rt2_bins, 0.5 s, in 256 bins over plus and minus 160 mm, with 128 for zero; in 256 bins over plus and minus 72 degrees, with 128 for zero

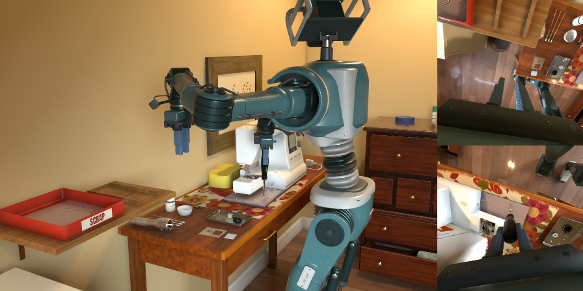R 312 -182 955, 12 -23 -96, -47 84 -26, 25. L 359 328 1095, 1 0 -100, 1 -100 0, 24. Base. Camera -365 1397 1382, 48 -85 -21, -87 -49 -2

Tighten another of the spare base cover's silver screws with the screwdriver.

0 130 128 128 129 155 231 254 128 128 128 128 128 128 198 128 128 128
